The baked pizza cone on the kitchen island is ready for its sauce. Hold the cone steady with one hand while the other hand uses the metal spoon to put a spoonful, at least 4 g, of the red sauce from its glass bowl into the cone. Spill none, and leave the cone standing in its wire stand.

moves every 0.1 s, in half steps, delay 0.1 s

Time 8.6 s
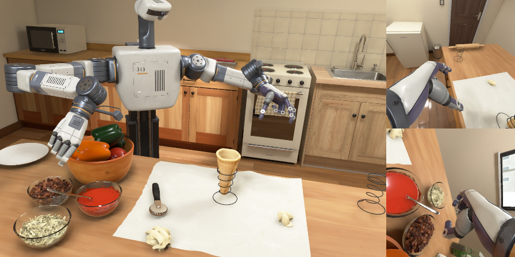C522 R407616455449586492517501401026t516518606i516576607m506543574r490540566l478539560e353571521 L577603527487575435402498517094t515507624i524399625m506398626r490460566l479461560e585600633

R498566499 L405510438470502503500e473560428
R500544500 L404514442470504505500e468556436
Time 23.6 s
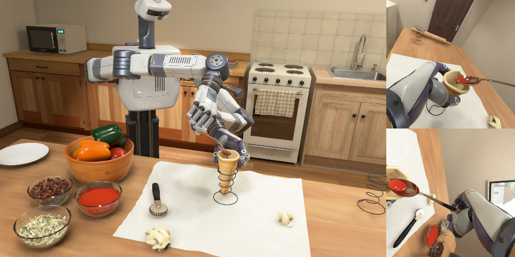C522 R501594467443581487522500403002t518534606i518559607m507544574r490540566l478539560e444557525 L531623478478543412403500525059t515490624i524417626m506417625r490459563l479461557e557631593

hold
hold
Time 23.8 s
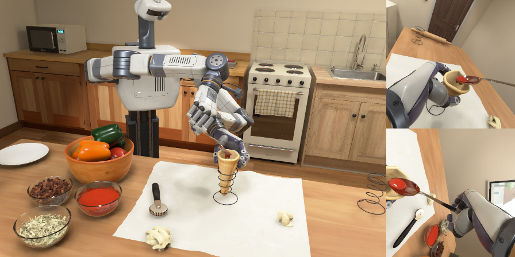C522 R501594467443581487522500403002t518534606i518559607m507544574r490540566l478539560e444557525 L531623478478543412403500525059t515490624i524417626m506417625r490459563l479461557e557631593

hold
Ri500499500m499500501
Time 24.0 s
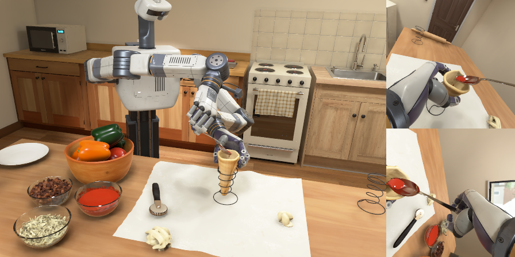C522 R501594468443581487522500403002t518534606i518559607m507544574r490540566l478539560e444557525 L531623478478543412403500525059t515490624i524417626m506417625r490459563l479461557e557631593

hold
hold
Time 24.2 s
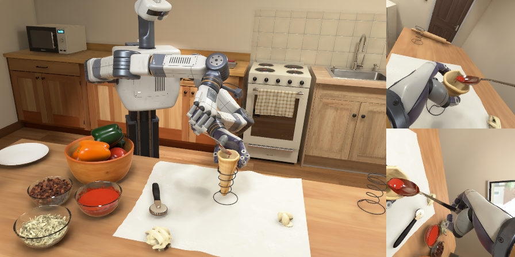C522 R501594467443581487522500403002t518534606i518559608m507544575r490540566l478539560e444558525 L531623478478543412403500525059t515490624i524417626m506417625r490459563l479461557e557631593

Ri500499499
hold
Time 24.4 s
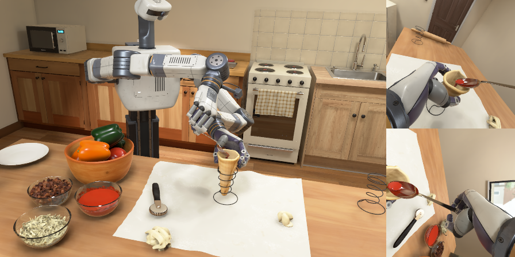C522 R501594467443581487522500403002t518534606i518560608m506544575r490540566l478539560e444558525 L531623478478543412403500525059t515490624i524417626m506417625r490459563l479461557e557631593

hold
hold
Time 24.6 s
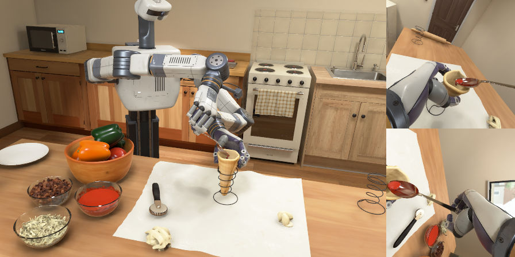C522 R501594467443581487522500403002t518534606i518560608m506544575r490540566l478539560e444558525 L531623478478543412403500525059t515490624i524417626m506417625r490459563l479461557e557631593

Rm499500500
hold
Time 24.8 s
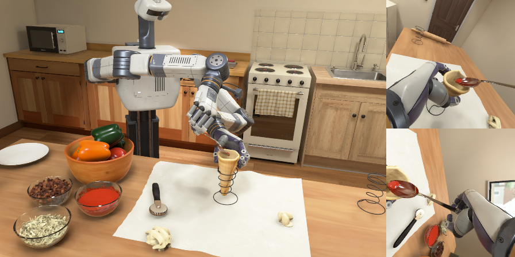C522 R501594467443581487522500403002t518534606i518560608m506544575r490540566l478539560e444558525 L531623478478543412403500525059t515490624i524417626m506417625r490459563l479461557e557631593

hold
hold
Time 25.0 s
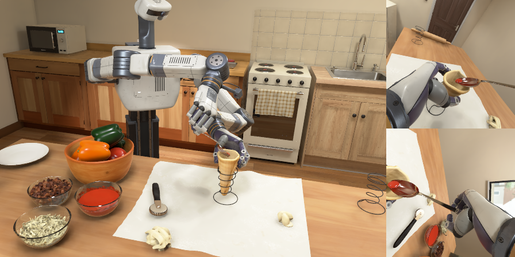C522 R501594467443581487522500403002t518534606i518559608m506544574r490540566l478539560e444557525 L531623478478543412403500525059t515490624i524417626m506417625r490459563l479461557e557631593

hold
hold
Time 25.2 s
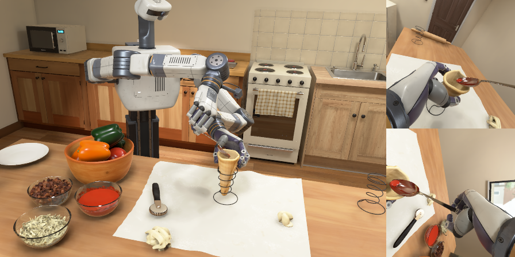C522 R501594467443581487522500403002t518534606i518559608m505544574r490540566l478539560e444557525 L531623478478543412403500525059t515490624i524417626m506417625r490459563l479461557e557631593

Rm501500500
hold
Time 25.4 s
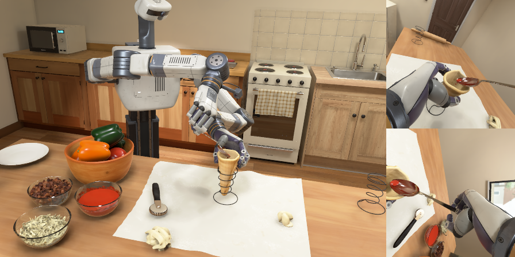C522 R501594467443581487522500403002t518534606i518559608m505544574r490540566l478539560e444557525 L531623478478543412403500525059t515490624i524417626m506417625r490459563l479461557e557631593

hold
Ri500500498
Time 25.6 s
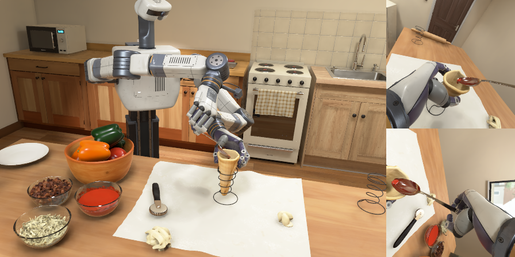C522 R501594467443581487522500403002t518534606i518559608m506543574r490540566l478539560e444557525 L531623478478543412403500525059t515490624i524417626m506417625r490459563l479461557e557631593

Rm500500501
hold
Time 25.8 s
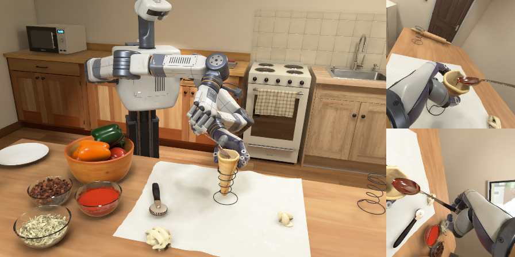C522 R501594467443581487522500403002t518534606i518560607m506543574r490540566l478539560e444557525 L531623478478543412403500525059t515490624i524417626m506417625r490459563l479461557e557631593

hold
Ri500499500
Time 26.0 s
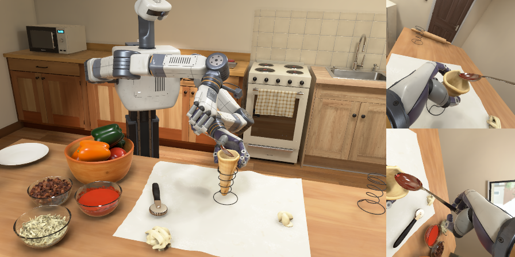C522 R501594467443581487522500403002t518534606i518560607m507543574r490540566l478539560e444557525 L531623478478543412403500525059t515490624i524417626m506417625r490459563l479461557e557631593

hold
hold
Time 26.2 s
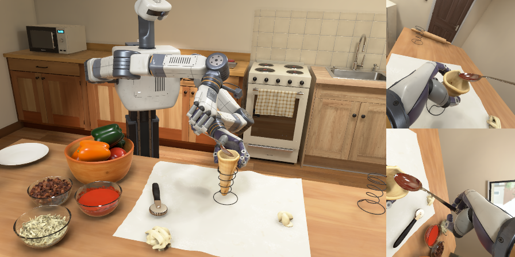C522 R501594467443581487522500403002t518534606i518560607m507543574r490540566l478539560e444557525 L531623478478543412403500525059t515490624i524417626m506417625r490459563l479461557e557631593

hold
Ri500498499
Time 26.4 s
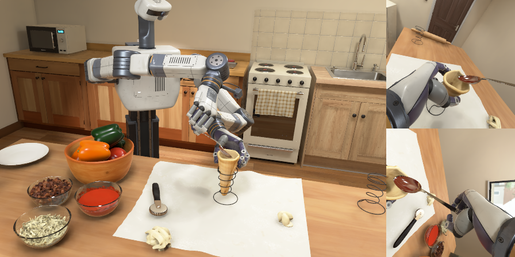C522 R501594467443581487522500403002t518534606i518560608m507543574r490540566l478539560e444558525 L531623478478543412403500525059t515490624i524417626m506417625r490459563l479461557e557631593

Rm499500501
hold
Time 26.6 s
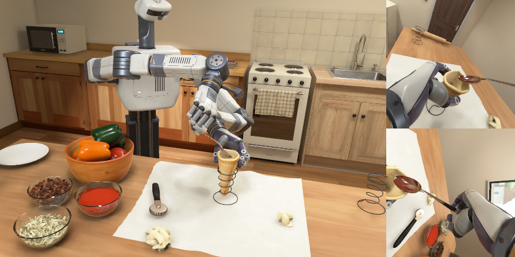C522 R501594467443581487522500403002t518534606i518560608m506543574r490540566l478539560e444558525 L531623478478543412403500525059t515490624i524417626m506417625r490459563l479461557e557631593

hold
Ri500499500
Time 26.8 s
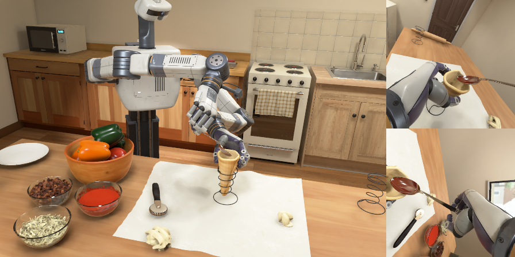C522 R501594467443581487522500403002t518534606i518559608m506543574r490540566l478539560e444557525 L531623478478543412403500525059t515490624i524417626m506417625r490459563l479461557e557631593

hold
hold
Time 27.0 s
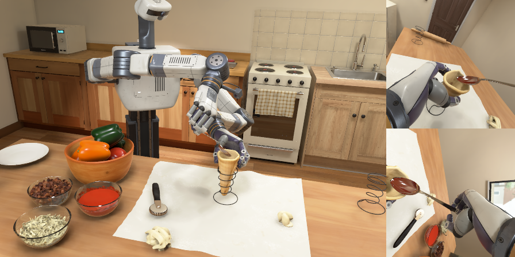C522 R501594467443581487522500403002t518534606i518559608m506543574r490540566l478539560e444557525 L531623478478543412403500525059t515490624i524417626m506417625r490459563l479461557e557631593

Rm500501501
Ri500499499
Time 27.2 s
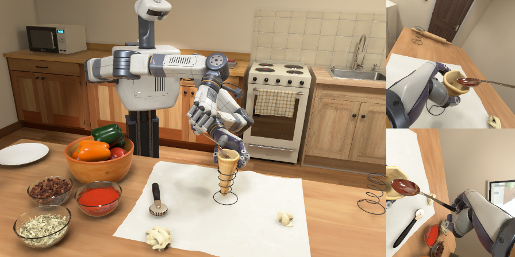C522 R501594467443581487522500403002t518534606i518560608m506543574r490540566l478539560e444557525 L531623478478543412403500525059t515490624i524417626m506417625r490459563l479461557e557631593

hold
hold
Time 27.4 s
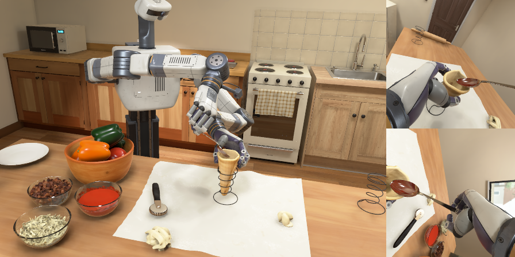C522 R501594467443581487522500403002t518534606i518560608m506544574r490540566l478539560e444557525 L531623478478543412403500525059t515490624i524417626m506417625r490459563l479461557e557631593

hold
Ri500499498m501500500
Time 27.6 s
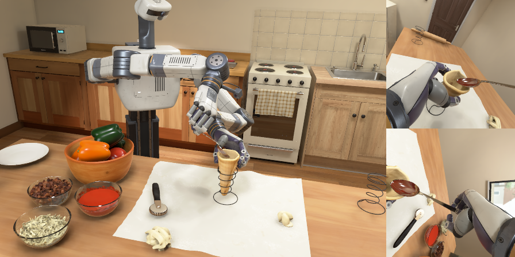C522 R501594467443581487522500403002t518534606i518560608m506544575r490540566l478539560e444557525 L531623478478543412403500525059t515490624i524417626m506417625r490459563l479461557e557631593

hold
hold
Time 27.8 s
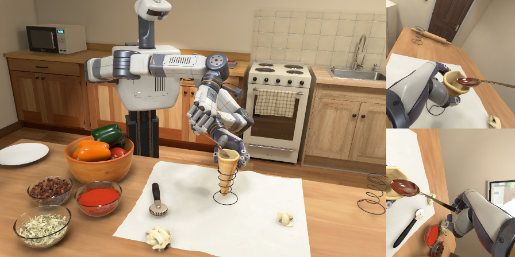C522 R501594467443581487522500403002t518534606i518560608m506544574r490540566l478539560e444557525 L531623478478543412403500525059t515490624i524417626m506417625r490459563l479461557e557631593

hold
Ri500498499
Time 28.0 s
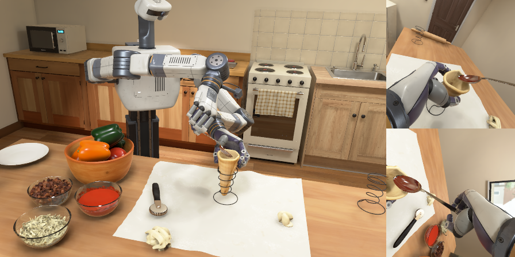C522 R501594467443581487522500403002t518534606i518560607m507543574r490540566l478539560e444557525 L531623478478543412403500525059t515490624i524417626m506417625r490459563l479461557e557631593

hold
Rm499501501
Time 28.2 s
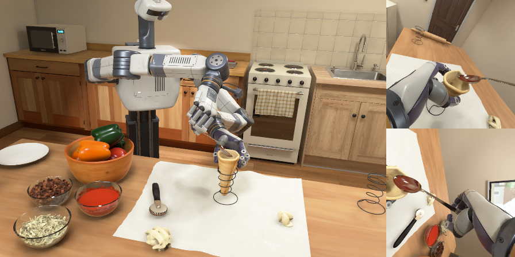C522 R501594467443581487522500403002t518534606i518560607m507543574r490540566l478539560e444557525 L531623478478543412403500525059t515490624i524417626m506417625r490459563l479461557e557631593

hold
Ri500499500
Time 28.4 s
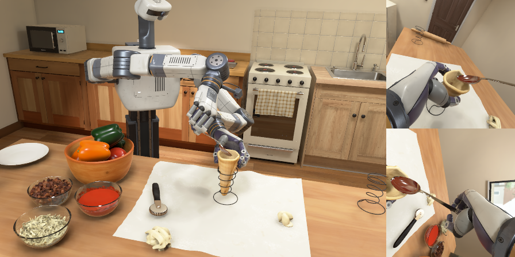C522 R501594467443581487522500403002t518534606i518559607m506544574r490540566l478539560e444558525 L531623478478543412403500525059t515490624i524417626m506417625r490459563l479461557e557631593

hold
Rm500500501
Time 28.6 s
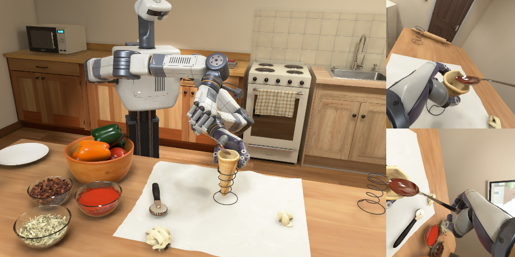C522 R501594467443581487522500403002t518534606i518559608m506544574r490540566l478539560e444558525 L531623478478543412403500525059t515490624i524417626m506417625r490459563l479461557e557631593

hold
Ri500499499
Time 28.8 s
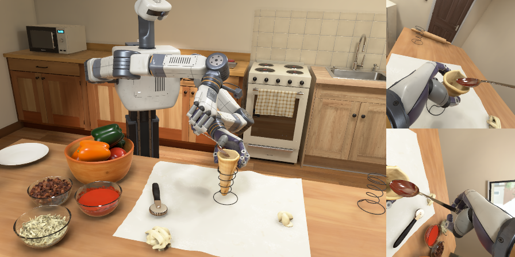C522 R501594467443581487522500403002t518534606i518560608m506544574r490540566l478539560e444557525 L531623478478543412403500525059t515490624i524417626m506417625r490459563l479461557e557631593

hold
hold
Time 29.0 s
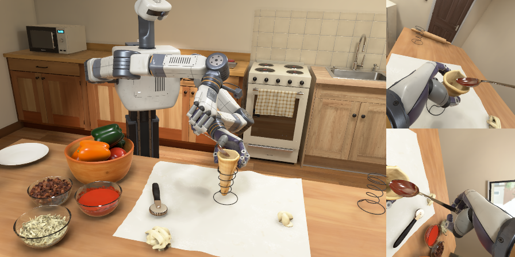C522 R501594467443581487522500403002t518534606i518560608m506544574r490540566l478539560e444557525 L531623478478543412403500525059t515490624i524417626m506417625r490459563l479461557e557631593

hold
hold
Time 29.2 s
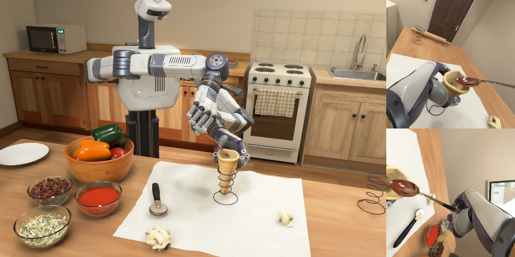C522 R501594467443581487522500403002t518534606i518560608m506544574r490540566l478539560e444557525 L531623478478543412403500525059t515490624i524417626m506417625r490459563l479461557e557631593

R496502499503500493500
R489506496505500488500
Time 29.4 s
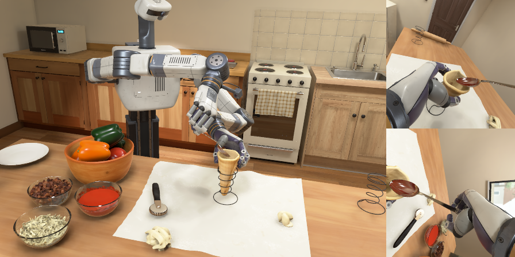C522 R501594468443581487523500403002t518534606i518560608m506544574r490540566l478539560e444557525 L531623478478543412403500525059t515490624i524417626m506417625r490459563l479461557e557631593

R478510493510502479500
R471514490512502471500m500499500
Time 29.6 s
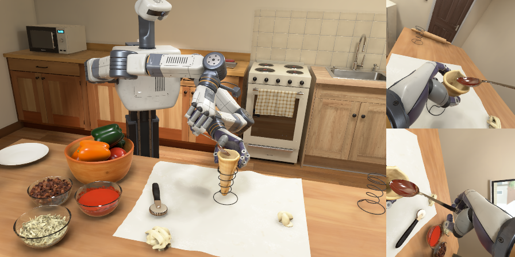C522 R500595467447584489523501403002t518534606i518560608m506544574r490540566l478539560e442557524 L531623478478542412403500525059t515490624i524417626m506417625r490459563l479461557e557631593

R465514490514502464500
R460516489514500464500
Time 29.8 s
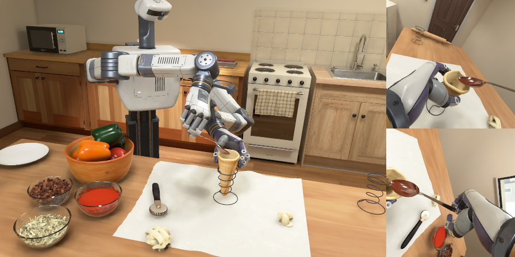C522 R497597466457590493522503402002t518534606i518560608m506543574r490540566l478539560e435557520 L531623478478542412403500525059t515490624i524417626m506417625r490459563l479461557e557631593

R448514490511500469500
R431516487511502475500i500499498
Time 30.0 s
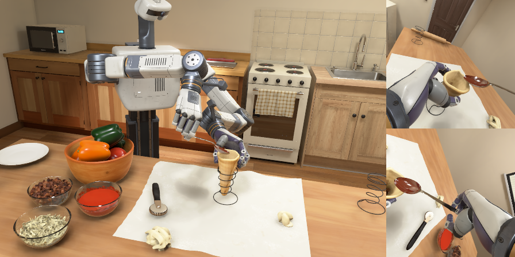C522 R494598465468595497523504403002t518534606i518560608m506543574r490540566l478539560e426559516 L531623478478543412403500525059t515490624i524417626m506417625r490459563l479461557e557631593

R410516486508502482500m500501501
R391516482507502486500
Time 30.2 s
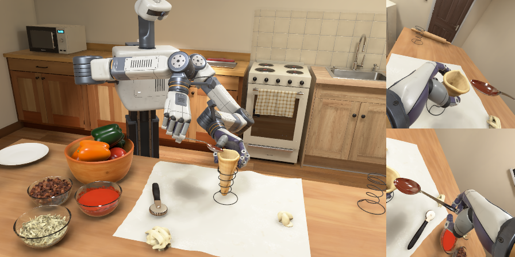C522 R487600464476597500522506403002t518534606i518559608m506543574r490540566l478539560e415560512 L531623478478542412403500525059t515490624i524417626m506417625r490459563l479461557e557631593

R383516482505502486500i500499499
R381518483505504486500
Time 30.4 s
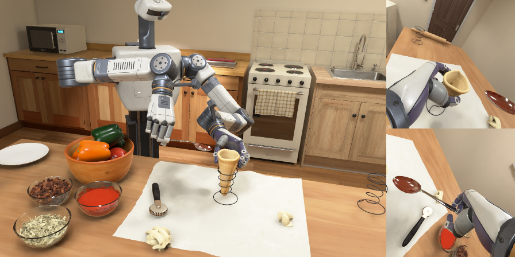C522 R476602463480598502522506403002t518534606i518560607m506543574r490540566l478539560e403562510 L531623478478542412403500525059t515490624i524417626m506417625r490459563l479461557e557631593

R385520484505504486500
R385522482505504488500
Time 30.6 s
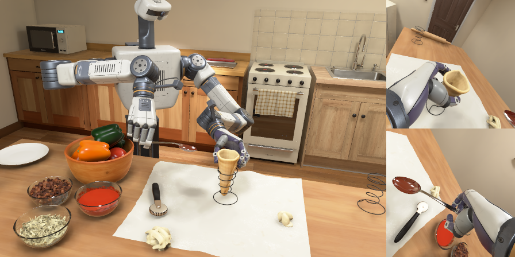C522 R464604461485599503521507402002t518534606i518560607m506543574r490540566l478539560e390564510 L531623478478542412403500525059t515490624i524417626m506417625r490459563l479461557e557631593

R389530483
R392542484502502500500
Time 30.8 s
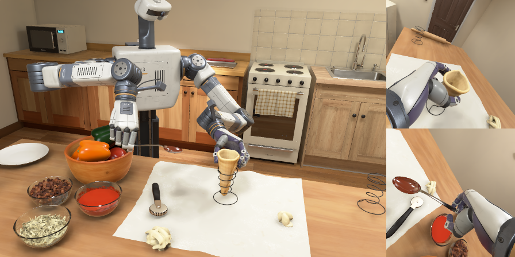C522 R453606459489599505520507402002t518534606i518560607m506543574r490540566l478539560e379566511 L531623478478542412403500525059t515490624i524417626m506417625r490459563l479461557e557631593

R394550486499502504500i500499500
R396552485499504504500
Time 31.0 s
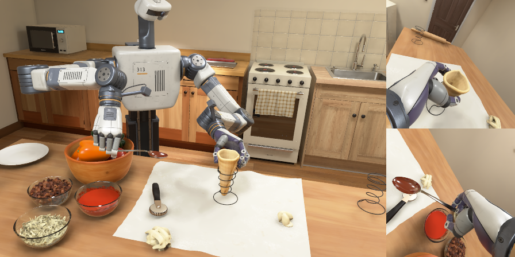C522 R442611458489599505520508402002t518534606i518560607m506543574r490540566l478539560e369569514 L531623478478542412403500525059t515490624i524417626m506417625r490459563l479461557e557631593

R398552487499504506500
R398552487499504506500m499500501
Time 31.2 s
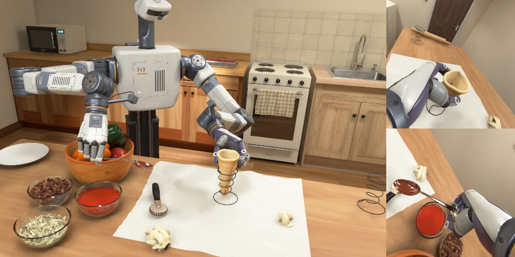C522 R432616456487599505518507402002t518534606i518560608m506543574r490540566l478539560e361572517 L531623478478543412403500525059t515490624i524417626m506417625r490459563l479461557e557631593

R402550486497502507500
R405546487497502507500
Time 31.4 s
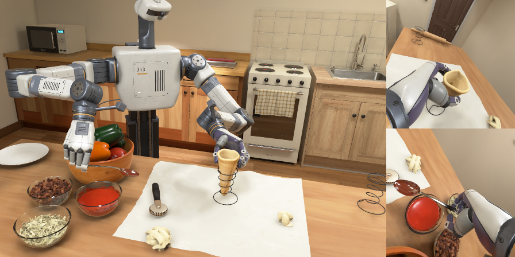C522 R421621455485599505517507402002t518534606i518560608m506543574r490540566l478539560e355574520 L531623478478543412403500525059t515490624i524417626m506417625r490459563l479461557e557631593

R411542488496502509500
R420540490497502513500i501498498
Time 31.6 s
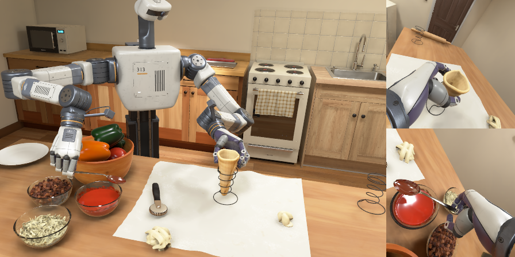C522 R412626454482598504516507402002t518534606i518560608m506543574r490540566l478539560e349576523 L531623478478543412403500525059t515490624i524417626m506417625r490459563l479461557e557631593

R447540492495502515500
R472540496495500515500i500498498m500501501
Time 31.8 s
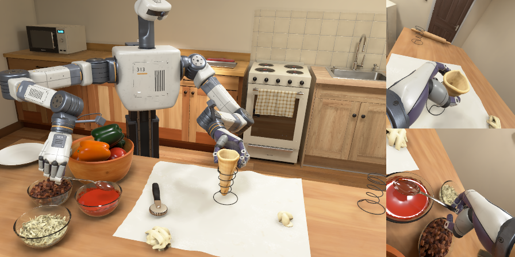C522 R404630453478597503515506401002t518534606i518560608m505543574r490540566l478539560e345577526 L531623478478542412403500525059t515490624i524417626m506417625r490459563l479461557e557631593

R492536500495500515500
R500528500495500514500m501501501
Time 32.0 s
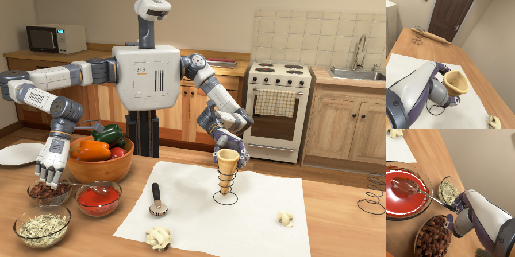C522 R402634452472596501515506401002t518534606i518559608m506544574r490540566l478539560e345579527 L531623478478543412403500525059t515490624i524417626m506417625r490459563l479461557e557631593

R504522499495500514500
R502522501497500513500
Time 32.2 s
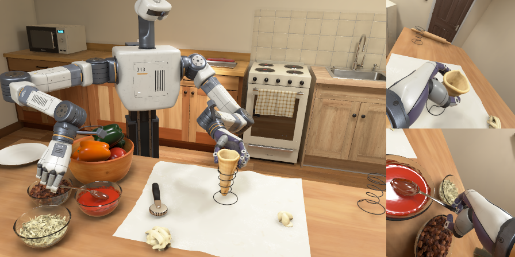C522 R402636452468595500514505401002t518534606i518559608m506544574r490540566l478539560e346579526 L531623478478543412403500524059t515490624i524417626m506417625r490459563l479461557e557631593

R502520501497500513500m500500501
R500518500497500513500
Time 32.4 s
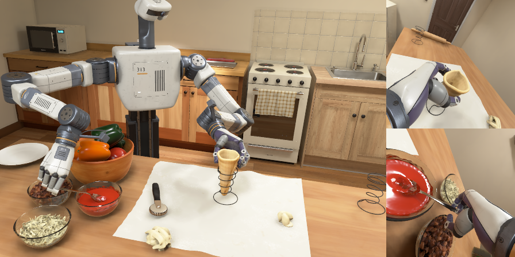C522 R402638452464593499514504401002t518534606i518559607m507544574r490540566l478539560e347580525 L531623478478543412403500524059t515490624i524417626m506417625r490459563l479461557e557631593

R502510500
hold
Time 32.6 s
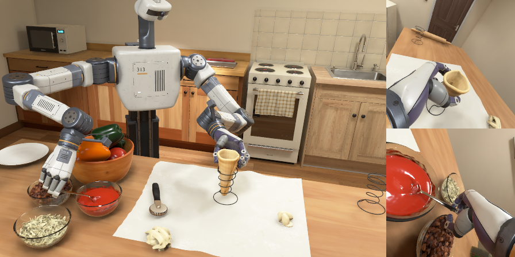C522 R402640452459591498514504401002t518534606i518559607m506544575r490540566l478539560e349581524 L531623478478543412403500524059t515490624i524417626m506417625r490459563l479461557e557631593

hold
hold
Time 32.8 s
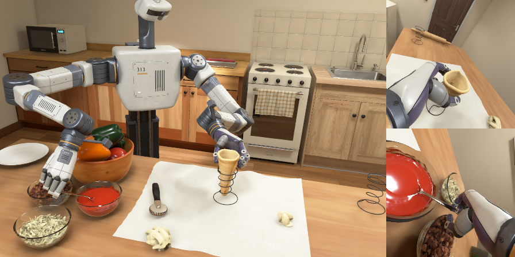C522 R402640452459591498514504401002t518534606i518559607m506544575r490540566l478539560e349581523 L531623478478543412403500525059t515490624i524417626m506417625r490459563l479461557e557631593

Ri500499500
R500500500
